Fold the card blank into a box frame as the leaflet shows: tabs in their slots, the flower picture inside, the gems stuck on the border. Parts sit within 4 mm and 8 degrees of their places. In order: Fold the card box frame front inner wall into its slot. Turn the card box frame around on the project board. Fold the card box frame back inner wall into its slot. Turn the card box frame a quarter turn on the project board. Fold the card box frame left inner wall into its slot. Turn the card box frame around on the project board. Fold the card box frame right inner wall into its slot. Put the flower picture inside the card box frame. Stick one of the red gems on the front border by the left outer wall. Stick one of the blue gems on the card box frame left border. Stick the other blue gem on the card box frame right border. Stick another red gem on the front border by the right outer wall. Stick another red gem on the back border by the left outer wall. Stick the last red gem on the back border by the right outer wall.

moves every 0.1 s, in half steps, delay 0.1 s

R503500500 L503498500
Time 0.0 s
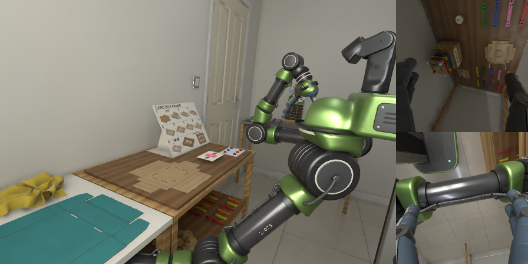C512 R614529487500600500426500568126t500425646i512574647m488574647e580554516 L417676368452588497565533432126t500575645i512426647m488426647e519617379

hold
hold
L500496500
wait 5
R504496501498500499500t500501500i500499500m500499500 L506500500t500499500i500501500m500501500
R502478504486500485500t500509500i500491500m500491500 L521510494t500491500i500509500m500509500
R498454509472502468500t500512500i500488500m500488500 L539522489502498501500t500488500i500512500m500512500
R487426521452504445500t500511500i500489500m500489500 L553534482502496501500t500489500i500511500m500511500
R474402533438504428500t500510499i500490499m500490499 L561540481502494501500t500489500i500511500m500511500
R460388553425506415500t500511500i500489500m500489500 L568544479502494501500t500489500i500511500m500511500
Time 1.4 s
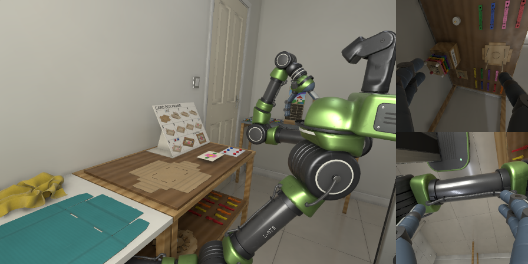C512 R613522488515598487428520567109t500436646i512562647m488562647e581555517 L422680366452588497566534433110t500564646i512437647m488437647e523621378

R446380572418508406500t500511500i500489500m500489500 L574544479502494501500t500489500i500511500m500511500
R436374590410510402500t500512500i500488500m500488500 L581542477502492504500t500489500i500511500m500511500
R427368603404512399500t500511498i500489497m500489497 L585540475502490504500t500489500i500511500m500511500
R420364618402512400500t500511493i500489492m500489492 L590534472502486507500t500489500i500511500m500511500
R411364632398514401500t500512487i500488486m500488486 L593526469503482508500t500489500i500512500m500512500
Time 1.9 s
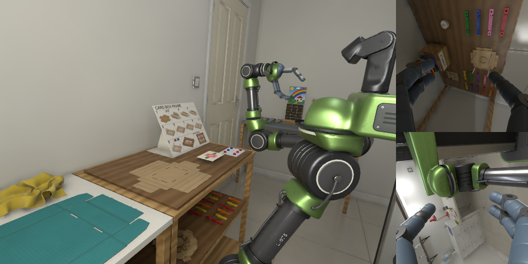C512 R604496501563548439469588536077t500452645i512546646m488546646e586565521 L437689362451587496568536437079t500548646i512453647m488453647e539629376

R400378644398514404500t500512486i500488487m500488487 L595514466504476511500t500489500i500512500m500512500
R392396650397514409500t500512490i500489491m500489491 L596504462505470515500t500488500i500512500m500512500
R390420653398514413500t500511495i500489496m500489496 L596492462506464518500t500488500i500512500m500512500
R390442656400514417500t500510498i500490498m500490498 L593484459506458521500t500487500i500513500m500513500
R388468665400514417500t500506499i500494499m500494499 L590474456506452524500t500487500i500513500m500513500
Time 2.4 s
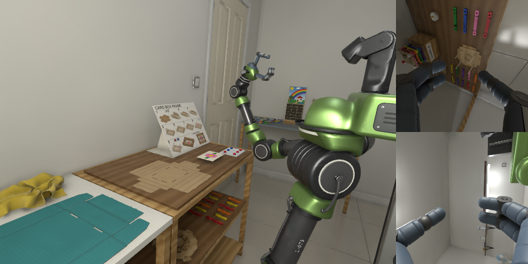C512 R583470529558454432532589468041t500470630i512528631m488528631e593579522 L456692355445583489575544450045t500532646i512469647m488469647e560636376

R384494675400514417500t500506500i500495500m500495500 L585470457509448526500t500496499i500503499m500503499
R373532681396514413500t500502499i500499500m500499500 L579466454509442529500t500488496i500509497m500509497
R366572680394514412500t500506497i500496498m500496498 L575466456509440529500t500497499i500502499m500502499
R380616661404518412500t500502499i500499499m500499499 L569466456511438528500t500490497i500508498m500508498
R405648635418524411500t500505498i500496499m500496499 L566468460511438528500t500485494i500512496m500512496
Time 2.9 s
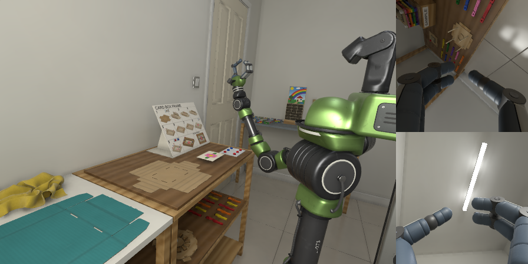C512 R557469566507402484560517422025t500479629i512521630m488521630e600592519 L473686345438573471578560483017t500517644i512482645m488482645e579638377

R431672602435530410500t500499501i500500501m500500501 L564470463510438525500t500502501i500499501m500499501
R452686575450530407500t500503499i500498500m500498500 L557472467509444523500t500497500i500503500m500503500
R469696545466530405500t500498502i500501501m500501501 L541480477507460516500t500509504i500495503m500495503
R486702522478528402500 Lt500499500i500501500m500501500
R498706509488522400500 Lt500505503i500497502m500497502
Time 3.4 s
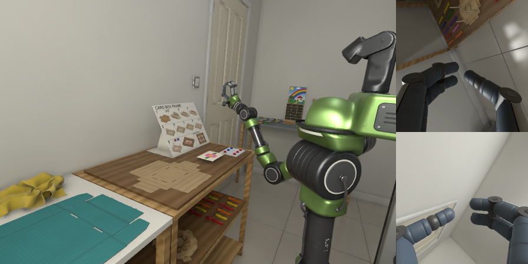C512 R540503588450420532531449420020t500482628i512518630m488518630e608605514 L485680338441565451566573517008t500512643i512487645m488487645e590638380

R507706501494516400500 Lt500503502i500498501m500498501
R514692496497510405500
R521666494499506418500
R519612493500504445500 Lt500501500
R512558495
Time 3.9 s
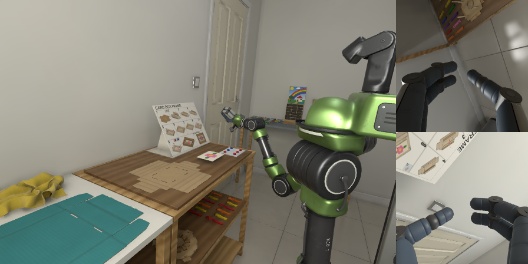C512 R540545590415469543482441421022t500480630i512519630m488519630e618617507 L486679337442564450565574520015t500516646i512484646m488484646e591638380

hold
hold
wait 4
R501496498
hold
hold
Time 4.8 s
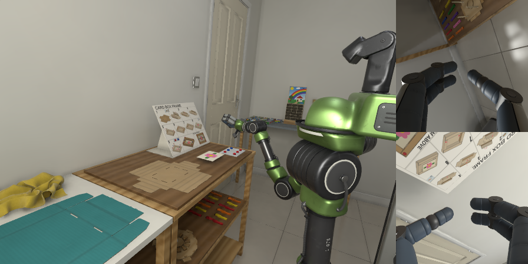C512 R541553589412480544474444422022t500480630i512519630m488519630e619619505 L486679337442564450565574520016t500517646i512484646m488484646e591638380

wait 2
R503492497 L500496500
R503484497e500486500 L500486500e500486500
R501472498e500474500 L500474500e500474500
R501462498e501460498 L501462498e500460500
R503452500e500452500 L501452498e500452500
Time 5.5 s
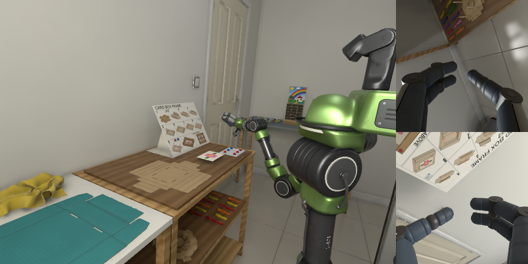C512 R541550589412480544474444422022t500480630i512519630m488519630e619617505 L486677337442564450565574520016t500517646i512484646m488484646e591636380

R503440500e499444504 L501440498e500448500
R503432500e496440507 L501434498e498446499
R501436498e496442505 L501436498e498446499
R501440498e499444502 L500442500e500446500
R501444498e500444500 L500444500e500446500
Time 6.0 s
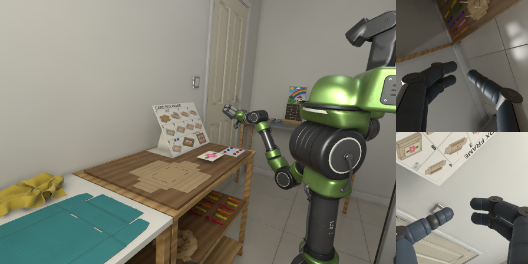C512 R542538589412480544474444422022t500480630i512519630m488519630e619606506 L486665337442564450565574520016t500517646i512484646m488484646e590626380

R501442498e500444500 L500444500e500444500
R501442498e500444500 L501442498e500444500
R501440498e499444502 L501442498e500444500
R501444498e500444500 L501444498e500446500
R501446498e500446500 L500448500e500446500
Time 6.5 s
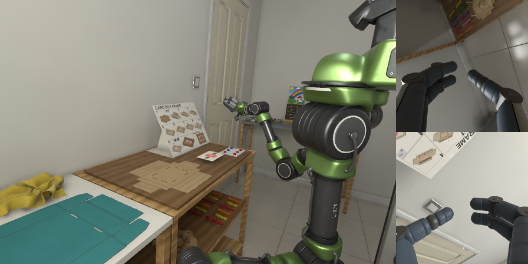C512 R542526589412480544474444422022t500480630i512519630m488519630e619594506 L486653337442564450565574520016t500517646i512484646m488484646e590614380

R501444498e500446500 L500446500e500446500
R501446498e500446500 L500446500e500446500
R501444498e500446500 L501444498e500446500
R503446497e501446498 L501448498e500446500
R503446497e500446500 L501446498e500446500
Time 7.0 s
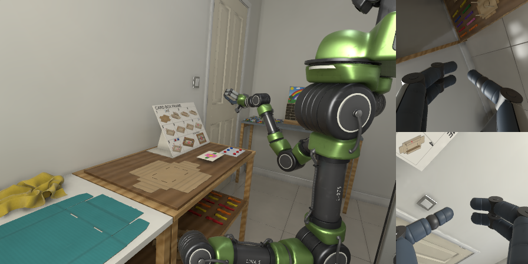C512 R541515589412480544474444422022t500480630i512519630m488519630e619583506 L486642337442564450565574520016t500517646i512484646m488484646e590603380

R501446498e500446500 L501446498e500446500
R501442498e499444502 L501444498e500446500
R501444498e500444500 L500446500e500446500
R501442498e499444502 L500444500e500446500
R503446500e500446500 L500446500e500446500
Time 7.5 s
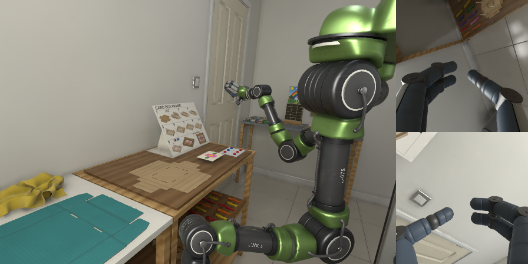C512 R541504589412480544474444422022t500480630i512519630m488519630e619572506 L486631337442564450565574520016t500517646i512484646m488484646e590592380

R503446500e500446500 L501446498e500446500
R503446500e501446498 L501448498e500446500
R503452497e503448497 L501452498e500444500
R503460497e505456494 L503462500e500450500
R501472498e504468495 L503474500e500464500
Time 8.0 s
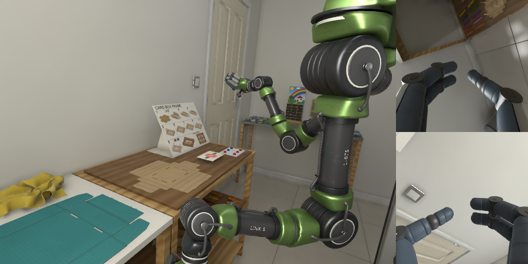C512 R542493589412480544474444422022t500480630i512519630m488519630e619561506 L486620337442564450565574520016t500517646i512484646m488484646e590581380

hold
hold
R501496498 L500496500
hold
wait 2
L501496498
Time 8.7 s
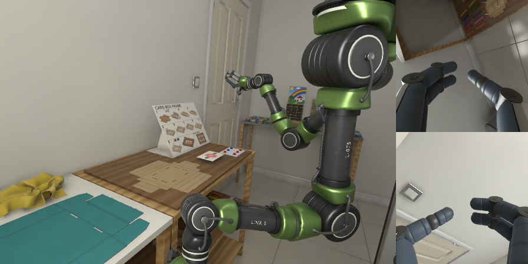C512 R541491589412480544474444422022t500480630i512519630m488519630e619557505 L486618337442564450565574520016t500517646i512484646m488484646e591576380

R501492498 L501492498
R501484498e500484500 L501484498e500486500
R501472498e500472500 L501472498e500472500
R503460497e501458498 L501460498e500458500
R503448497e500450500 L501450498e500450500
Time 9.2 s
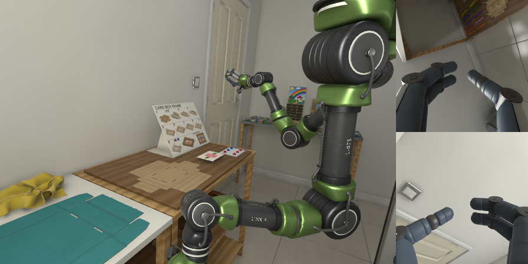C512 R541488589412480544474444422022t500480630i512519630m488519630e619555505 L486615337442564450565574520016t500517646i512484646m488484646e591574380

R503438497e497442503 L501440498e498446499
R503430500e496438507 L501434498e498444499
R503432500e496438507 L501434498e498444499
R503436500e497440503 L501438498e498444499
R501440498e499442502 L500440500e498444499
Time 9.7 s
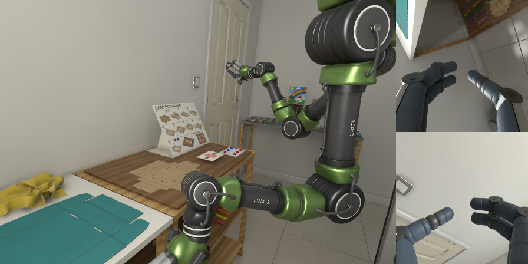C512 R542476589412480544474444422022t500480630i512519630m488519630e619544506 L486603337442564450565574520016t500517646i512484646m488484646e591564380

R501442498e499444502 L500442500e498444499
R501444498e500446500 L501444498e500446500
R503444497e500446500 L501444498e500446500
R503446497e500446500 L501446498e500446500
R503442497e499444502 L501444498e500446500
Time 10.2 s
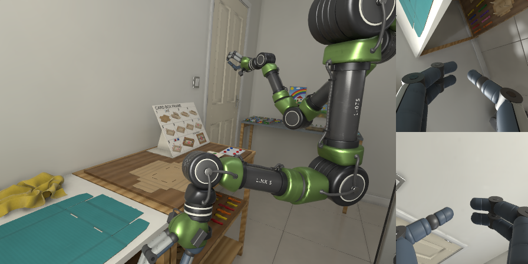C512 R541464589412480544474444422022t500480630i512519630m488519630e619532506 L486591337442564450565574520016t500517646i512484646m488484646e591552380

R501444498e500446500 L501446498e500446500
R501442498e499444502 L501444498e500446500
R501446498e500446500 L501446498e500446500
R501444498e500446500 L501446498e500446500
R503444497e500446500 L501446498e500446500
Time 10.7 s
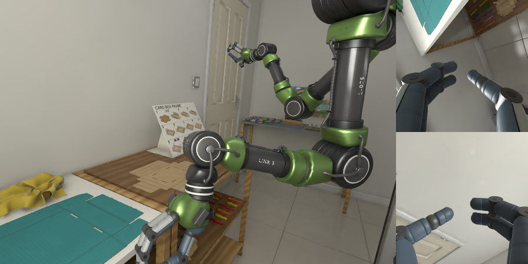C512 R541453589412480544474444422022t500480630i512519630m488519630e619521506 L486580337442564450565574520016t500517646i512484646m488484646e591541380

R503444497e500446500 L501446498e500446500
R503446497e500446500 L501446498e500446500
R503446500e500446500 L501446498e500446500
R503446500e500446500 L501446498e500446500
R503444500e500446500 L501446498e500446500
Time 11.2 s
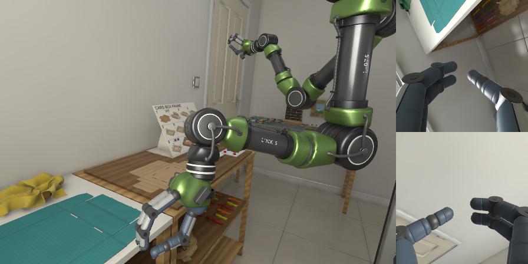C512 R541442589412480544474444422022t500480630i512519630m488519630e619510506 L486569337442564450565574520016t500517646i512484646m488484646e591530380

R503446497e500446500 L500446500e500446500
R503448497e501446498 L503448500e500446500
R503454497e503450497 L501454498e500446500
R501462498e504458495 L501464498e500452500
R501474498e503470497 L501476498e500468500
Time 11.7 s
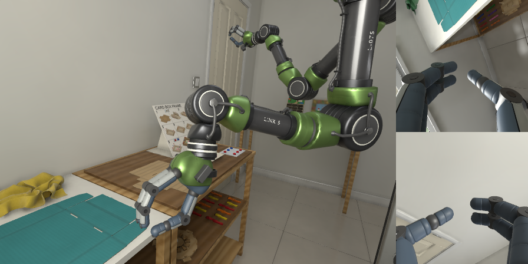C512 R542432589412480544474444422022t500480630i512519630m488519630e619499506 L486559337442564450565574520016t500517646i512484646m488484646e591519380

hold
hold
hold
hold
B505500504
B516501512
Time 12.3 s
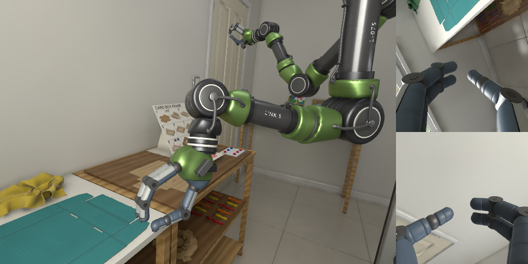C512 R541430589412480544474444422022t500480630i512519630m488519630e619496505 L486557337442564450565574520016t500517646i512484646m488484646e591515380

B529502521
B539504529
B545504533
B547504534
B545504533
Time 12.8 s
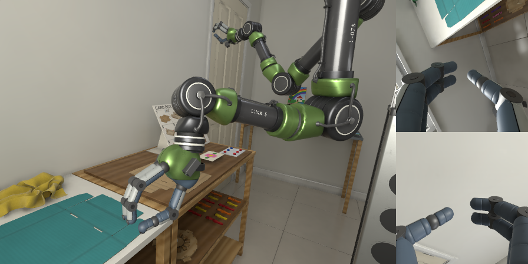C512 R513430591409480536480444420022t500480630i512519630m488519630e597496514 L479557335447564445563574525016t500517646i512484646m488484646e580515386

B537504528
B526503521
B514501511
hold
hold
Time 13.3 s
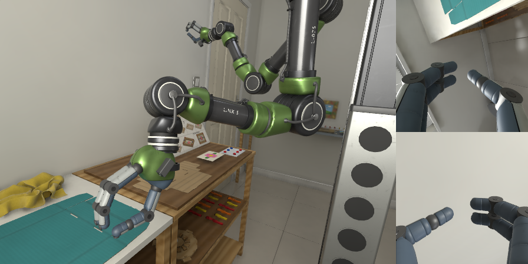C512 R480430590406480528488444418022t500480630i512519630m488519630e573496520 L471557332452564440560573531016t500517646i512484646m488484646e567515393

hold
hold
hold
hold
hold
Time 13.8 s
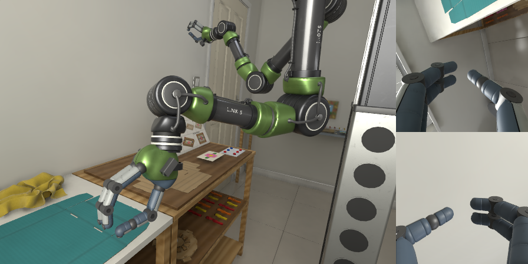C512 R482430590406480528488444418022t500480630i512519630m488519630e573496521 L472557332452564440560574531016t500517646i512484646m488484646e567515392

hold
hold
hold
hold
hold
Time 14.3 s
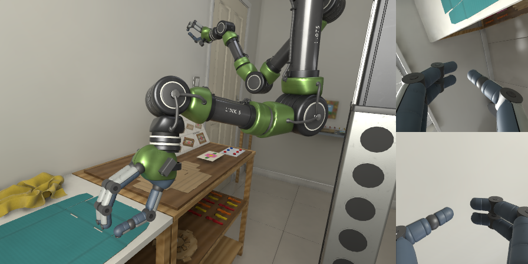C512 R482429590406480528488444418022t500480630i512519630m488519630e573496521 L472557332452564440560574531016t500517646i512484646m488484646e567515392

hold
E493509
E474532
E451560
E435580
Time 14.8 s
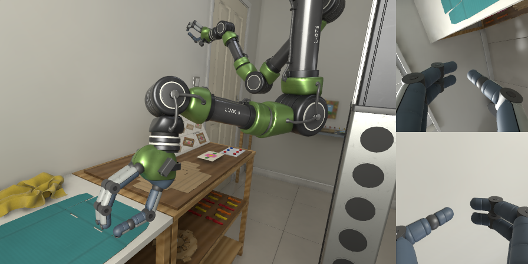C512 R482430590406480528488444418022t500480630i512519630m488519630e573496521 L471557332452564440560574531016t500517646i512484646m488484646e567515392

E436579
E455557
hold
hold
hold
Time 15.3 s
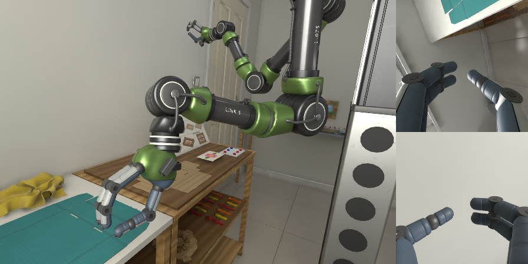C512 R482430590406480528488444418022t500480630i512519630m488519630e573496521 L471557332452564440560574531016t500517646i512484646m488484646e567515392

hold
hold
hold
R487538456505494492500 L475498543509500513500
R471576411508488484500 L451496589520500524500
R463606375512484477500 L436496628529500533500
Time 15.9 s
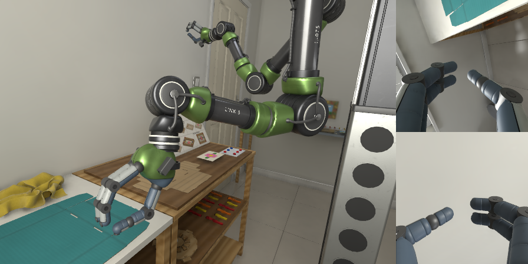C512 R481433587405482526488445417022t500480630i512519630m488519630e574496520 L469557335450564442558575533016t500517646i512484646m488484646e567515392

R465614360514482474500 L435498644534500533500
R473616355515480472500 L441502650538500529500
R480618352515480472500 L448506654542500524500
R487618352518478471500 L455512658544500516500
R494616352518476471500 L459518659546498510500
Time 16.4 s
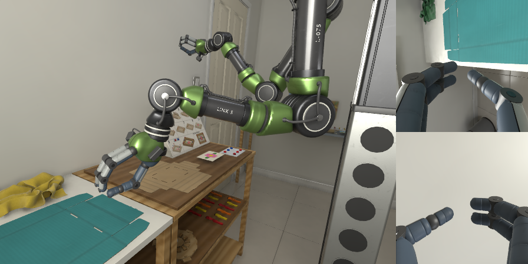C512 R474457558401498513489456411022t500480630i512519630m488519630e581506503 L456557365437565457542575552016t500517646i512484646m488484646e570515389

R503616353519476470500 L465524660546498503500
R509616354519474470500 L470528661546498498500
R516618354522474469500 L474530661543498492500
R520618356523472467500 L479532661542498486500
R526622358526470467500 L485534663541498481500
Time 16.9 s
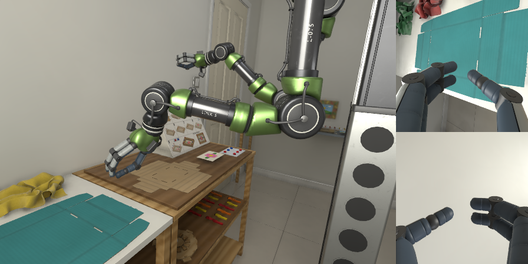C512 R475482527402519497497471404022t500480630i512519630m488519630e595513489 L449563398438575476540556573016t500517646i512484646m488484646e563515387

R531622361527470465500 L490534662538498477500
R538626365528468463500 L496532663534500472500
R542628370529468462500 L501530664531500470500
R546632375532466461500 L507526665529500466500
R550634380532464461500 L514522665525500464500
